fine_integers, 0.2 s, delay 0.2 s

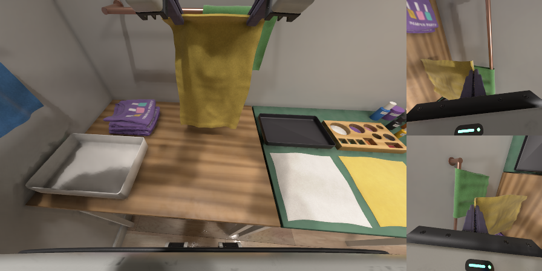R 563 -117 1213, 81 4 -58, -58 3 -81, 3. L 578 62 1213, 80 -15 -58, 58 -4 81, 3. Base. Head 0 50. Camera 147 0 1280, 64 0 -77, 0 -100 0
56331,-11670,121304,-16283,16427,-7906,283,57808,6179,121263,17065,15236,7279,284,0,0,0,14,8720

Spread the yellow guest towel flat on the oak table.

57597,-11800,117364,-16155,16466,-7670,136,58922,6222,117238,17213,15014,6876,164,-2,4,4,14,8711
